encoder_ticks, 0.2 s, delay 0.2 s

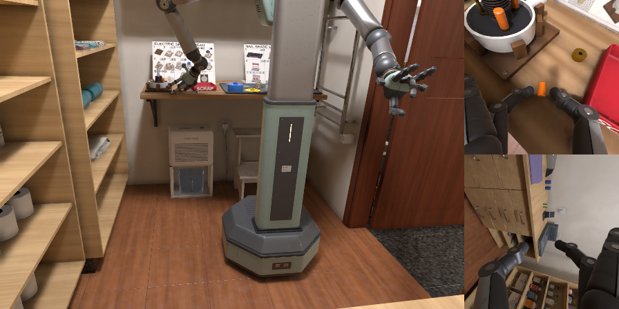R joints -42 24 -126 63 -4 -14 -58, -695 -150 1045, -92 25 -30, -32 -6 94, 44, tips 0 -31 145, 23 102 129, 0 30 147, -23 102 129. L joints 56 70 -124 106 17 -60 -149, 425 488 876, 56 44 -71, 62 -79 0, 25, tips 0 22 145, 23 -102 129, 0 -21 146, -23 -102 130. Torso joints 914. Base. Camera -1508 470 1220, 92 -14 -37, -14 -99 4
1574,2325,619,2768,2005,1887,1385,44,0,-31,145,23,102,129,0,30,147,-23,102,129,2683,2845,637,3255,2238,1363,352,25,0,22,145,23,-102,129,0,-21,146,-23,-102,130,914,0,0,2048

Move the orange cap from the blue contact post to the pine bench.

1574,2326,619,2769,2005,1886,1385,44,0,-32,145,23,102,130,0,30,146,-23,102,130,2683,2843,638,3253,2237,1364,353,16,0,18,145,23,-102,130,0,-16,146,-23,-103,129,914,0,0,2048
